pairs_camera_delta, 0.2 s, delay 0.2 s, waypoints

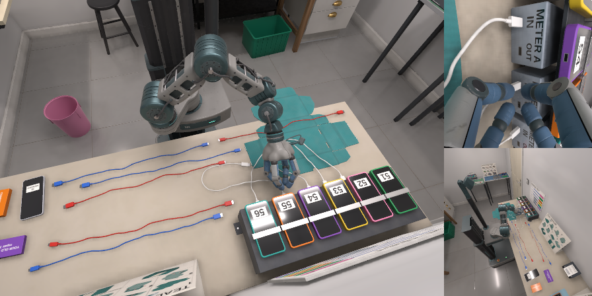R 219 127 845, 21 96 19, -53 28 -80, 20, tips 0 -20 158, 19 0 158, 0 19 157, -19 0 158. Base. Camera 1668, 2 -50 -86

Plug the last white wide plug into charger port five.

position x=-43 y=-50 z=-10 rotation rx=+0.2 ry=-7.3 rz=-12.6 grip=+1 thumb thumb_x=+0 thumb_y=+0 thumb_z=+0 index index_x=+0 index_y=+0 index_z=+0 middle middle_x=+0 middle_y=+0 middle_z=+0 ring ring_x=+0 ring_y=+0 ring_z=+0 | base forward=+0 left=+0 turn_left=+0.0
